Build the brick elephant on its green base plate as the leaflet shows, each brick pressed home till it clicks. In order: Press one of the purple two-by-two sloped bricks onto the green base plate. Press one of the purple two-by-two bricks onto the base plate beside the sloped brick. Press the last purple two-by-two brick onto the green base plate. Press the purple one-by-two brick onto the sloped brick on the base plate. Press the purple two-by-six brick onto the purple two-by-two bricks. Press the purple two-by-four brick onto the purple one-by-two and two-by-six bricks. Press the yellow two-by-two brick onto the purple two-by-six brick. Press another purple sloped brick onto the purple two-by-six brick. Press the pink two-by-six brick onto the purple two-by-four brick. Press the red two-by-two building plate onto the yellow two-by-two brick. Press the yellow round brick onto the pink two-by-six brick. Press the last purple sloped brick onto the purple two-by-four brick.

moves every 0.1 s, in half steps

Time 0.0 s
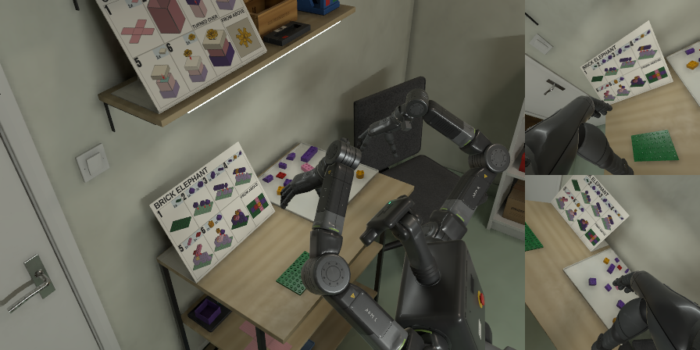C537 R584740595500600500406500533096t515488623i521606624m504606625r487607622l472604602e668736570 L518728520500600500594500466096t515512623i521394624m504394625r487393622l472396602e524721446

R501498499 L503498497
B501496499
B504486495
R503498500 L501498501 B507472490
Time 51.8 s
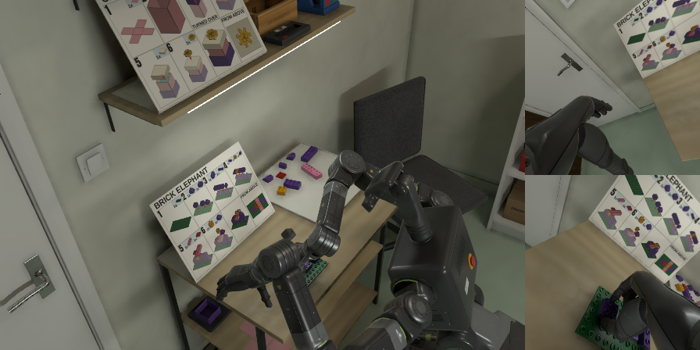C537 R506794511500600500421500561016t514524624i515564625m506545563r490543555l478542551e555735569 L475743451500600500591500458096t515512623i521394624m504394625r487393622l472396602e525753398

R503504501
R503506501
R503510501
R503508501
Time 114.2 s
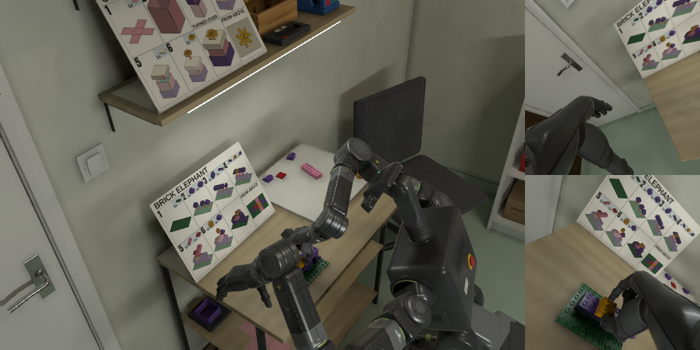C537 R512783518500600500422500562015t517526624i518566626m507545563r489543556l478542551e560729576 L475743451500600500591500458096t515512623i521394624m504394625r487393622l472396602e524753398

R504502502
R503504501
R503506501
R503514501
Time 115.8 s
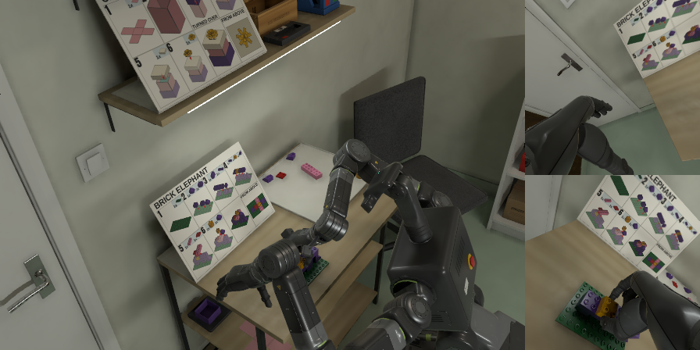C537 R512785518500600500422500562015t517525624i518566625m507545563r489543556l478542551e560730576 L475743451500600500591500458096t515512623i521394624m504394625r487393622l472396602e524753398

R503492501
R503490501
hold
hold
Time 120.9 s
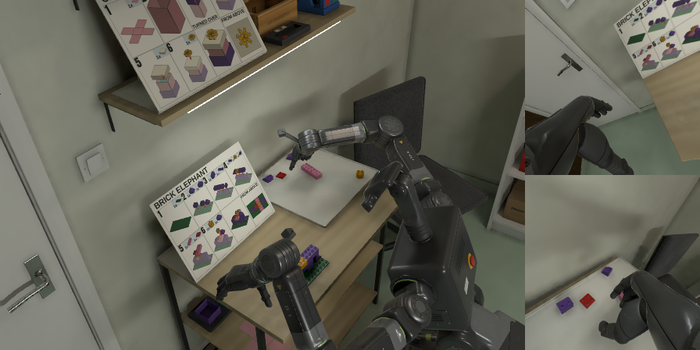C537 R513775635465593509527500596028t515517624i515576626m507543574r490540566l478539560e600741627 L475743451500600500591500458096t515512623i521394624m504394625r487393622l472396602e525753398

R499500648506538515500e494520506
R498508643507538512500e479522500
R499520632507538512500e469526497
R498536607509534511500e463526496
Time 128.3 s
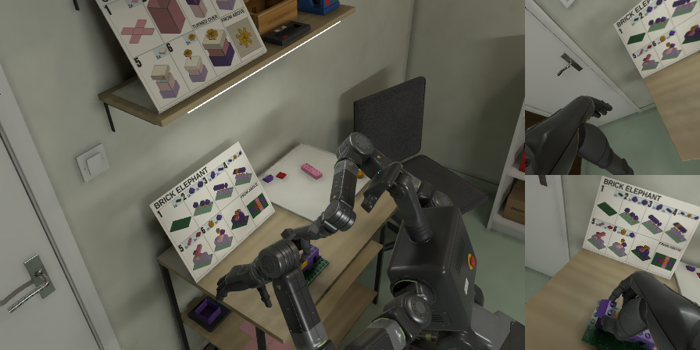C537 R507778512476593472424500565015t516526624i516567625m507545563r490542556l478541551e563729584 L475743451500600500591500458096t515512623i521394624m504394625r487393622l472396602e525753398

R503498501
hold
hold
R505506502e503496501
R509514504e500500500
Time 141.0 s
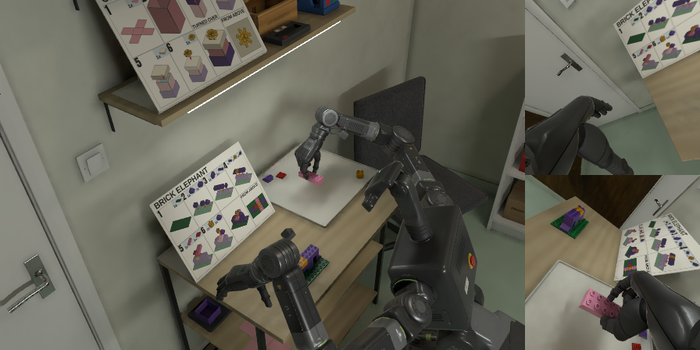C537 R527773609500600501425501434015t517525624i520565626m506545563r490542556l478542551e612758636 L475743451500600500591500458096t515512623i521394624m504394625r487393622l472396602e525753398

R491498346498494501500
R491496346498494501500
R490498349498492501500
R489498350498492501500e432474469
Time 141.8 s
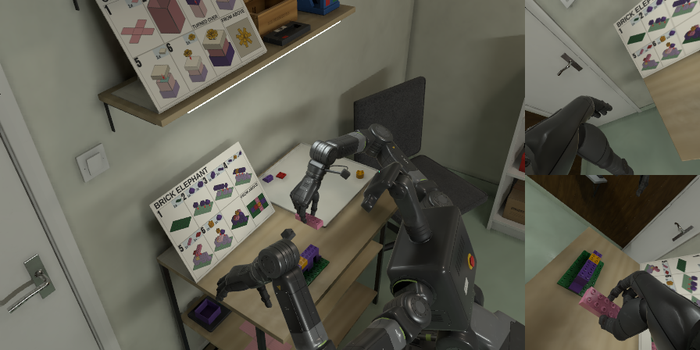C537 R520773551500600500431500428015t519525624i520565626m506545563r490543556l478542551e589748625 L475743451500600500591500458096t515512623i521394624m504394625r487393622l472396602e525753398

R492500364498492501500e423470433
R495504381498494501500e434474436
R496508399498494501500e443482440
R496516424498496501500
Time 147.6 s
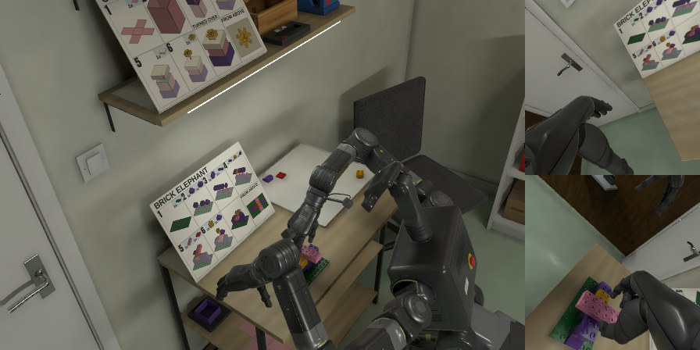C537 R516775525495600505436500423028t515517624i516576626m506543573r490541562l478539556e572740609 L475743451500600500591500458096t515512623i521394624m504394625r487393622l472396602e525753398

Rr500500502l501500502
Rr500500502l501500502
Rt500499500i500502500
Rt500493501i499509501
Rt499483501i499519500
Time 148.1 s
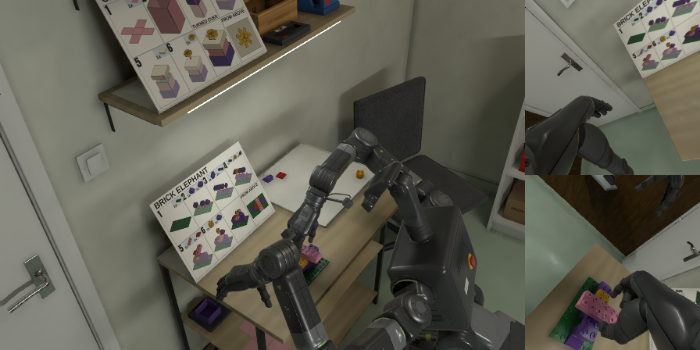C537 R516775525495600505436500423031t515515625i515580626m506543574r490540566l479539559e572740609 L475743451500600500591500458096t515512623i521394624m504394625r487393622l472396602e525753398

Rt500476499i500524498m500500501
Rt500478498i500519497
Ri501510498
hold
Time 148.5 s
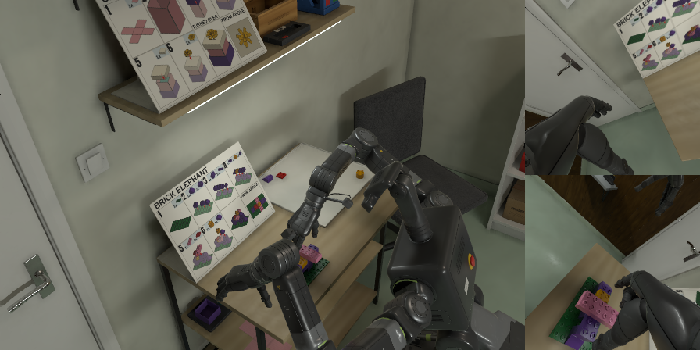C537 R516775525495600505436500423070t515489623i515605624m506543574r490540566l479539560e572740609 L475743451500600500591500458096t515512623i521394624m504394625r487393622l472396602e525753398

hold
hold
R500484516500510500500t500510501i500495501
R497470531500520500500t500516501i499489501
R492468562498528501500t500515499i499489501
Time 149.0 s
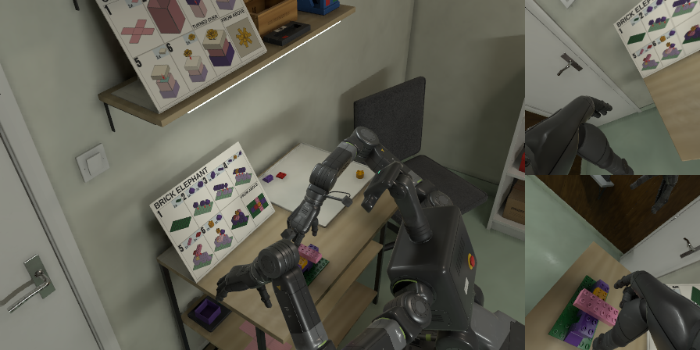C537 R516773527495600505432500427059t515497624i515599625m506543574r490540566l479539560e574739609 L475743451500600500591500458096t515512623i521394624m504394625r487393622l472396602e525753398

R488478589497532499500t500511493i500488495e545494539
R484488617499536498500t500512485i500487488
R481492633499536498500t501510485i501487483
R479496641499538498500t500504491i501490487
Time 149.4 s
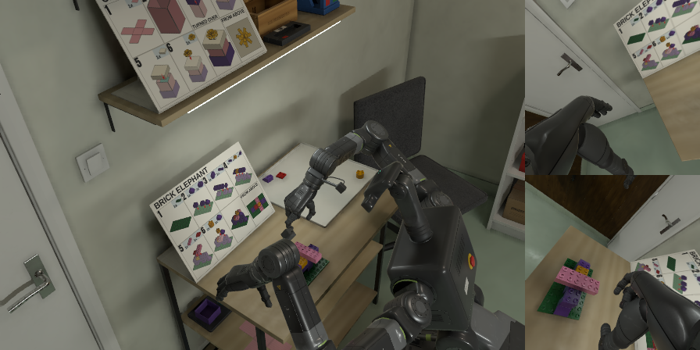C537 R513770547497600505417500444033t516514611i515581614m506543574r490540566l479539560e584739618 L475743451500600500591500458096t515512623i521394624m504394625r487393622l472396602e525753398

R479498645499540498500t501504495i501497494e555518545
R479498645500542500500t500502500i500500501e554514538
R479496645500542500500t501511497i501492497m500500498r500500498l500501498e548514532
R480498643500542500500t500501499i500498499m500501500r500500501l500501500e541518527
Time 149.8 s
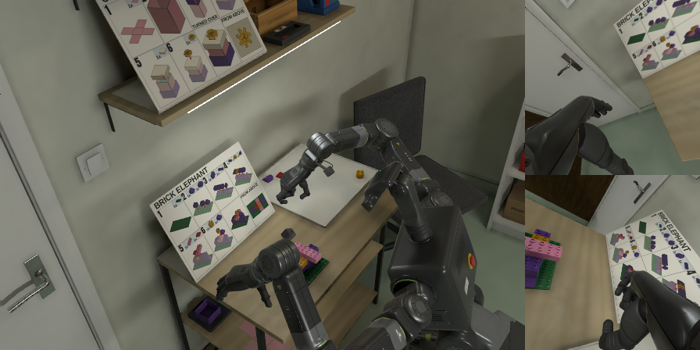C537 R510770575499600504405500468026t516518608i516576608m506543574r490540565l479539559e595743626 L475743451500600500591500458096t515512623i521394624m504394625r487393622l472396602e525753398

R479500645498544501500t500509497i501491497m500500498r500500499l500500499e532514521
R480500647498544501500t500496500i500504501m500500501r500500501l500500501e528512516
R479496645498542501500e520508511
R481496644500542500500i499505501e508508507
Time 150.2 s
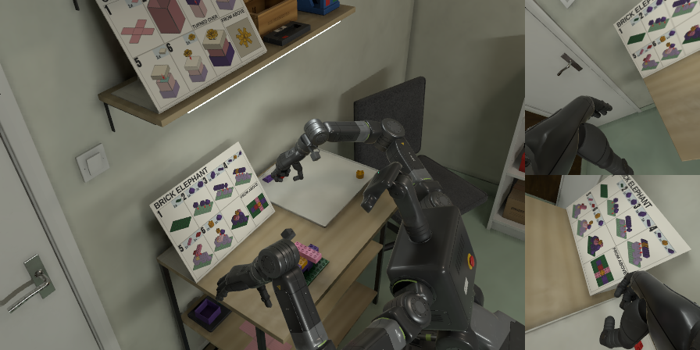C537 R506770603500600502400500497024t516520606i517574607m506543574r490540566l479539559e601745629 L475743451500600500591500458096t515512623i521394624m504394625r487393622l472396602e524753398

R480498643500542500500e499506503
R479504645500542500500e493506499
R479512641498540501500
R481536625498540501500
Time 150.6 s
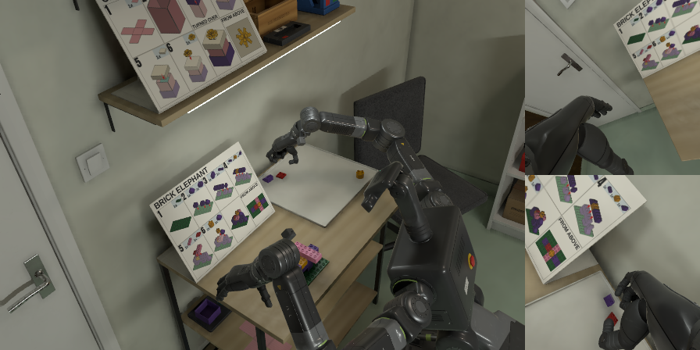C537 R503771631501600501403500524027t516518606i516575607m506543574r490540566l478539559e601747630 L475743451500600500591500458096t515512623i521394624m504394625r487393622l472396602e525753398

R484558606500538500500
R490576575501536502500
R492580543501532502500
R498574517501530502500e498520505
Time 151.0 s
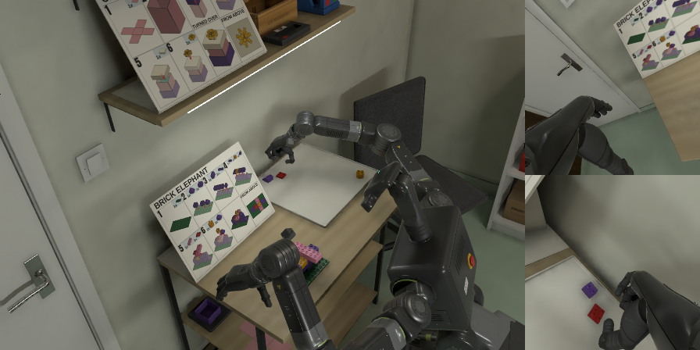C537 R501784647501600500412501547027t516518606i516575607m506543574r490540566l478539559e600752631 L475743451500600500591500458096t515512623i521394624m504394625r487393622l472396602e525753398

R501560506501526502500e499512503
R503532501
R502512499
hold
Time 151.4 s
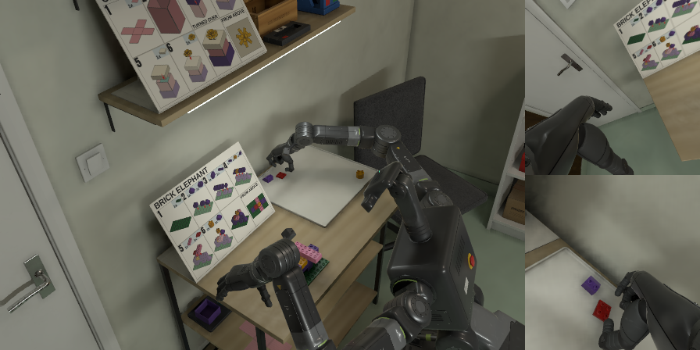C537 R501792648500600500418500557027t516518606i516575607m506543574r490540566l478539559e600754632 L475743451500600500591500458096t515512623i521394624m504394625r487393622l472396602e525753398

R500498500500500500500
hold
R502498499
R503508498
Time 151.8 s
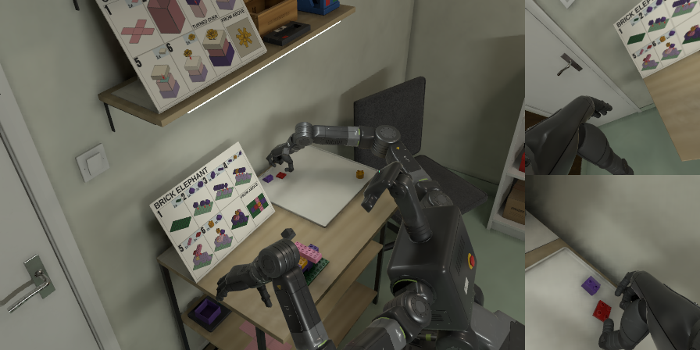C537 R500793648500600500418500557027t516518606i516575607m506543574r490540566l478539559e600754631 L475743451500600500591500458096t515512623i521394624m504394625r487393622l472396602e525753398

R503526501
R504540502
R503540501
R502530499
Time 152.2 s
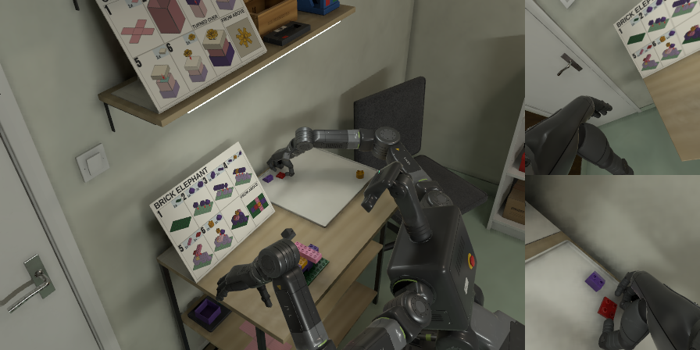C537 R501799649500600500418500557027t516518606i516575607m506543574r490540566l478539559e600757632 L475743451500600500591500458096t515512623i521394624m504394625r487393622l472396602e525753398

R502518499
R503510501
hold
hold
hold
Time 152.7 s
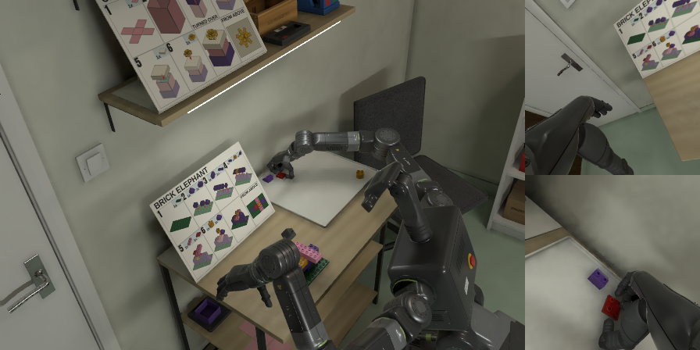C537 R501802649500600500418500557027t516518606i516575607m506543574r490540566l478539559e601758633 L475743451500600500591500458096t515512623i521394624m504394625r487393622l472396602e525753398

Rt500504500i500496501
hold
Rt500504500i500495500
Rt501503500i501495500
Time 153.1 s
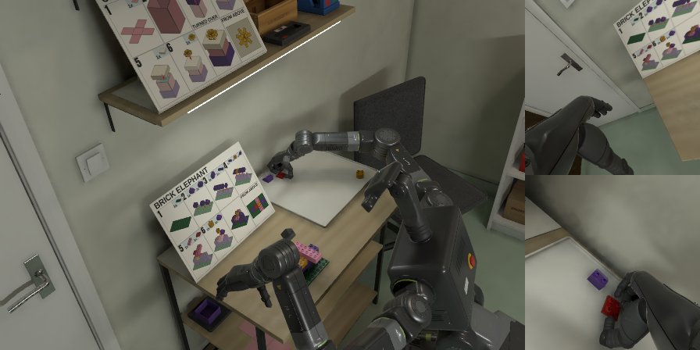C537 R500801649500600500418499557021t516522606i517572607m506543574r490540566l478539559e601758633 L475743451500600500591500458096t515512623i521394624m504394625r487393622l472396602e525753398

Ri501495500
Ri500495500
Rt500503500i500495500
hold
Rt500499500i500500501
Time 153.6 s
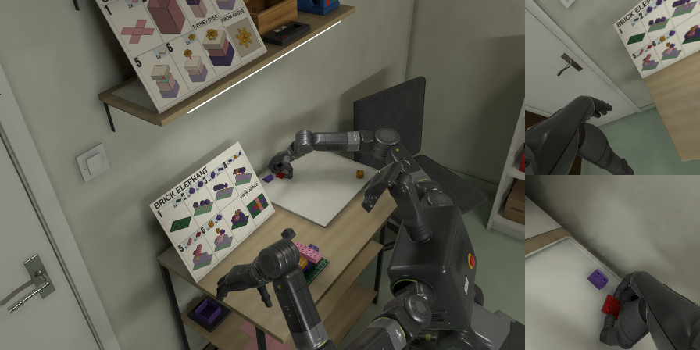C537 R501802649500600500418500557017t517524606i517568607m506543574r490540566l478539559e601758633 L475743451500600500591500458096t515512623i521394624m504394625r487393622l472396602e525753398

Rt500501499i500498499m500500499r500500499l500500499
Rt500502499i501497499m500500497r500500497l501500497
Rt500504499i501496499
Rm500500497r500500497
Rm500500497r500500497l500500498
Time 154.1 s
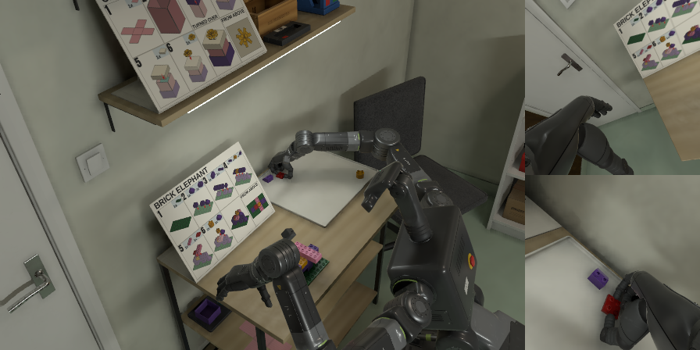C537 R501802649500600500418500557016t517525606i518568607m506543571r490540562l479540556e601758633 L475743451500600500591500458096t515512623i521394624m504394625r487393622l472396602e525753398

Rm500500497l500500498
R502496499m500500497r500500497l500500498
R502476499m500500497l500501498
R502450499
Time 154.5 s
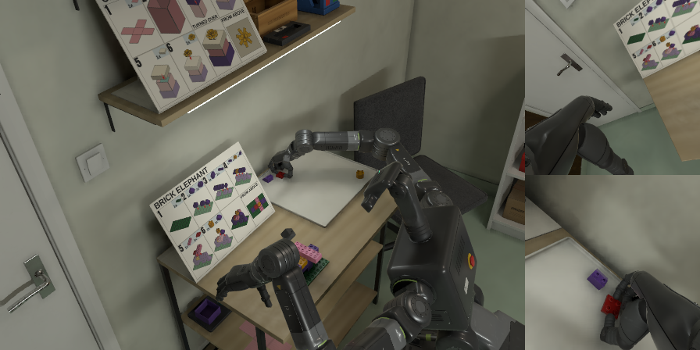C537 R501800649500600500418500557015t517525606i518568608m506543567r490540559l479540554e600758633 L475743451500600500591500458096t515512623i521394624m504394625r487393622l472396602e525753398

R502418492i500495499m500501498r500501498l500501498e491466489
R504400479500502500500e488454484
R508394449e488452484
R512400420500502500500m500500499r500502499e491450480
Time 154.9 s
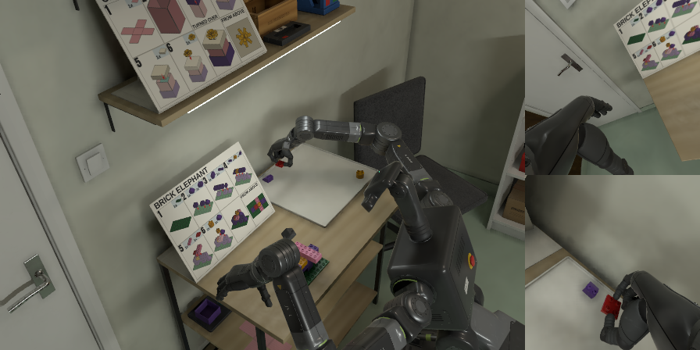C537 R501781643500600500418500557016t517525607i517567608m506544565r490541558l478541552e600750630 L475743451500600500591500458096t515512623i521394624m504394625r487393622l472396602e525753398

R514430386500502500500
R517460368
R518482357499502498500
R520492353e476472477
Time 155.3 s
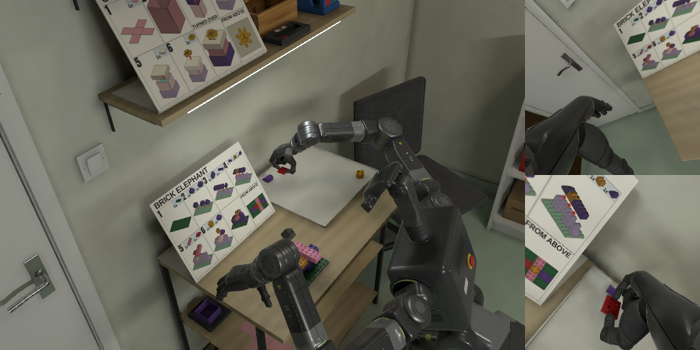C537 R503774617500600500419500558016t517525607i517567608m506544565r490543557l478541552e598743627 L475743451500600500591500458096t515512623i521394624m504394625r487393622l472396602e525753398

R520498353499502498500e470468471
R519500356500502500500e464466465
R518500354498504501500e455466457
R518498354e448466449
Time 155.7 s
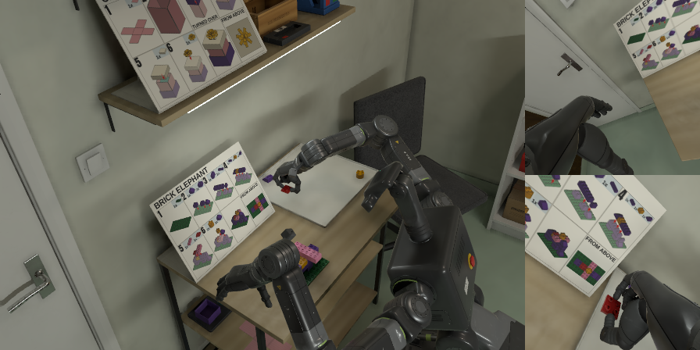C537 R506774589499600500420499560016t517525607i517567608m506544565r490543557l478541552e592737621 L475743451500600500591500458096t515512623i521394624m504394625r487393622l472396602e525753398

R518498354499502498500e443466440
R519496356499502498500e440466431
R519498356e440466422
R519498356500502500500e442466413
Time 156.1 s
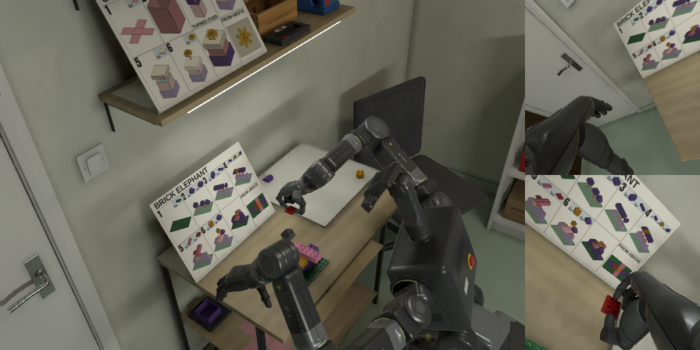C537 R508774564500600500421500561016t517525607i517567608m506544565r490543557l478541552e581730609 L475743451500600500591500458096t515512623i521394624m504394625r487393622l472396602e525753398

R519498356500502500500e443468404
R521498359e446476400
R519500367497502499500e452482399
R516500378498502501500e460486401
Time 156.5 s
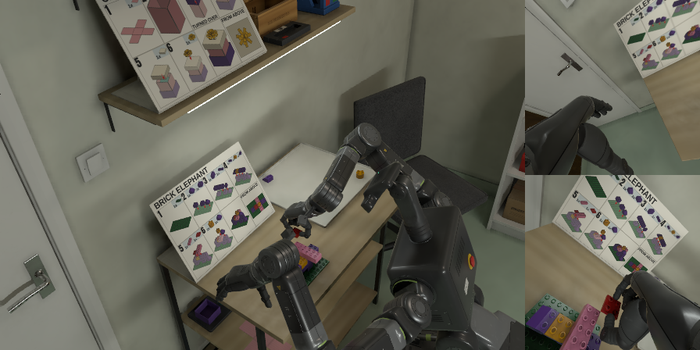C537 R511774534500600500422500563016t517525607i517567608m506544565r490543557l478541552e570724590 L475743451500600500591500458096t515512623i521394624m504394625r487393622l472396602e525753398

R514506398e467492413
R513510414500502500500e474498425
R511518443
R506526467
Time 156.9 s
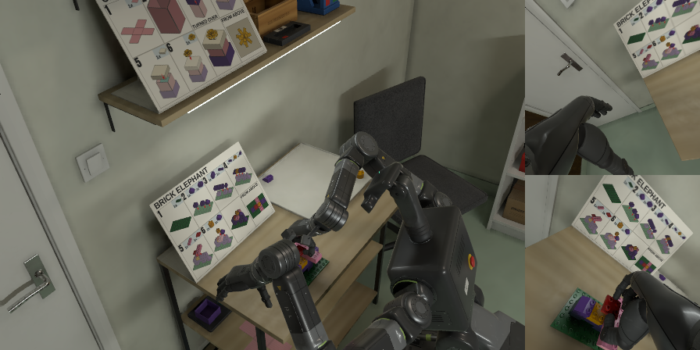C537 R512777519500600501423500564016t517525607i517567608m506544565r490543557l478541552e565723576 L475743451500600500591500459096t515512623i521394624m504394625r487393622l472396602e524753398

R502518487
R502508496498500501500
hold
hold
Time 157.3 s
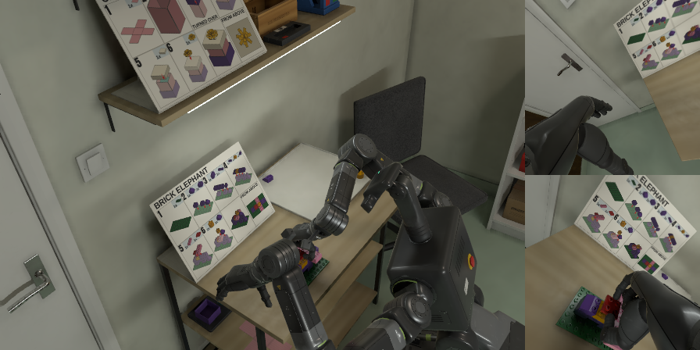C537 R512779518500600500423500564016t517525607i517567608m506544565r490543557l478541552e563724574 L475743451500600500591500458096t515512623i521394624m504394625r487393622l472396602e524753398

hold
R502506503500496500500
R502514503500492500500
R504520502
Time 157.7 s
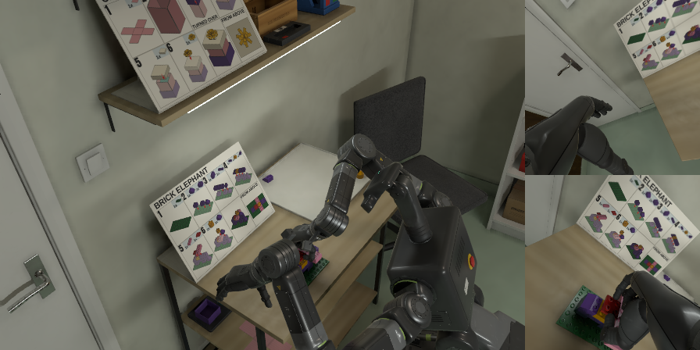C537 R512781518500600500421500561016t517525607i517567608m506544565r490543557l478541552e563725575 L475743451500600500591500458096t515512623i521394624m504394625r487393622l472396602e524753398

R504520502
R505516504
R507510508
R506504506
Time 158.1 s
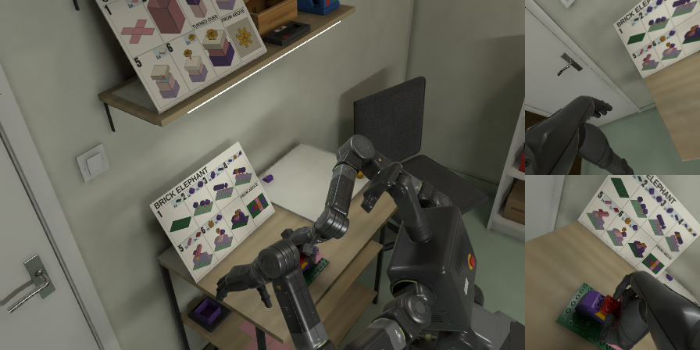C537 R512784519500600500421500561016t517525607i517567608m506544565r490543557l478541552e562726576 L475743451500600500591500458096t515512623i521394624m504394625r487393622l472396602e524753398

R505502504
R503504501
R503506501e491512500
Re491512500
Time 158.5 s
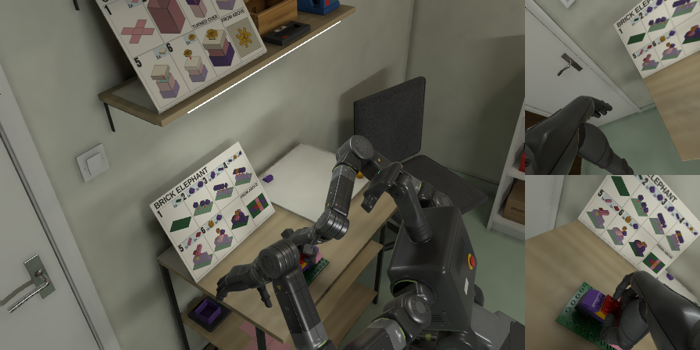C537 R513786519500600500421500561016t517525607i517567608m506544565r490543557l478541552e562727577 L475743451500600500591500458096t515512623i521394624m504394625r487393622l472396602e524753398

hold
hold
Rt500501499i501496498
Rt500501500i500499500
Rt500499500i500501500
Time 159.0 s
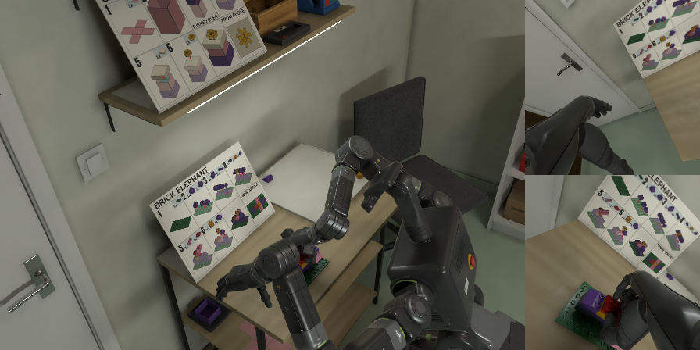C537 R513786519500600500421500561016t517525607i517567608m506544565r490543557l478541552e561727577 L475743451500600500591500458096t515512623i521394624m504394625r487393622l472396602e525753398

Rt500498500i500502500
Rt500497500i500502500
Rt499497500i499503500
Rt499497500i499504500m500500502r500499501l500500501
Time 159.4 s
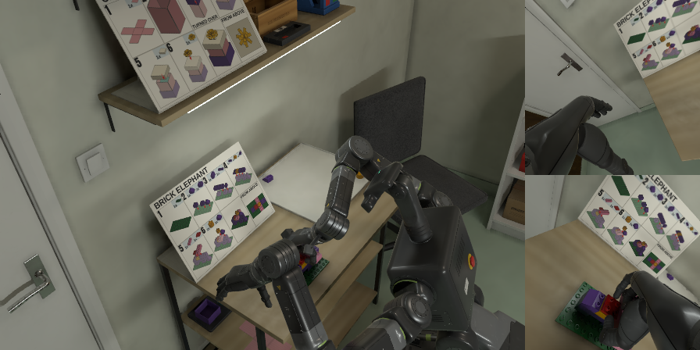C537 R513786519500600500421500561020t517522607i517570608m506544565r490543557l478541552e561727577 L475743451500600500591500458096t515512623i521394624m504394625r487393622l472396602e525753398

Rm500499505r500498503
Rm500500506r500497504l501498505
Rm500500506r500499506
Rm500500505r500500505l500500503
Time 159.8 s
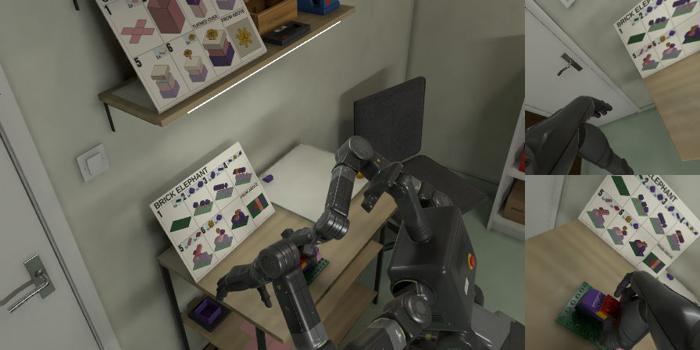C537 R513786519500600500421500561023t516520607i516573608m506544571r490540562l479539556e561727577 L475743451500600500591500458096t515512623i521394624m504394625r487393622l472396602e525753398

Rl500500503
R503496501r500500502l500500502
R503494501
R503492501l500500501
